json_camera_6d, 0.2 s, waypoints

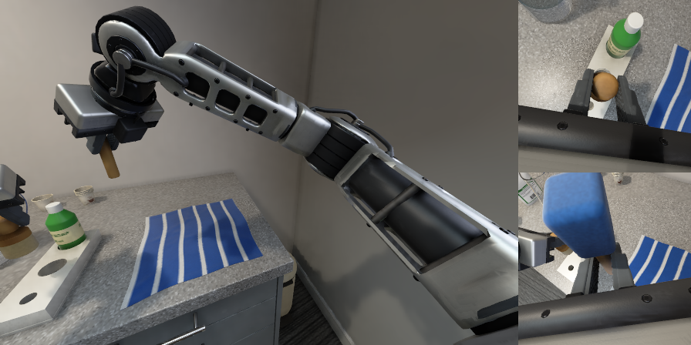R -279 -50 309, -71 44 55, 43 -35 83, 16. L -442 87 300, -33 59 74, 80 -23 55, 27. Base. Head -21 23. Camera 666, 0 -92 -39
{"right": {"position": [-0.279, -0.050, 0.309], "rotation": [-0.558, -0.827, -0.063, 0.430, -0.354, 0.830], "gripper": 0.016}, "left": {"position": [-0.442, 0.087, 0.300], "rotation": [-0.492, -0.776, 0.396, 0.805, -0.232, 0.546], "gripper": 0.027}, "base": [0.000, 0.000, 0.000], "head": [-0.366, 0.401]}

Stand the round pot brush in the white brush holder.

{"right": {"position": [-0.278, -0.050, 0.309], "rotation": [-0.558, -0.828, -0.063, 0.430, -0.353, 0.831], "gripper": 0.000}, "left": {"position": [-0.441, 0.088, 0.301], "rotation": [-0.491, -0.776, 0.396, 0.805, -0.231, 0.546], "gripper": 0.000}, "base": [0.000, 0.000, -0.002], "head": [-0.366, 0.401]}
